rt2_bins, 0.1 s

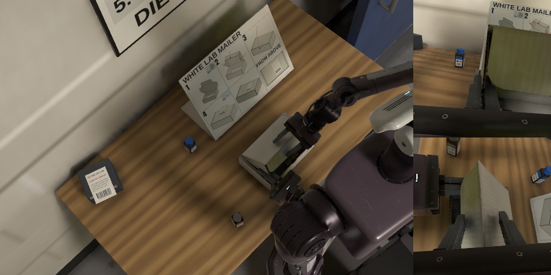R 378 6 955, 13 65 -75, 93 18 32, 50. L 367 94 893, 97 23 -2, 23 -97 6, 2. Base. Camera -64 447 2488, 37 -15 -92, -55 -83 -9

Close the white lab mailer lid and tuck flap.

0 128 128 128 128 128 128 174 128 128 128 128 128 128 215 128 128 128
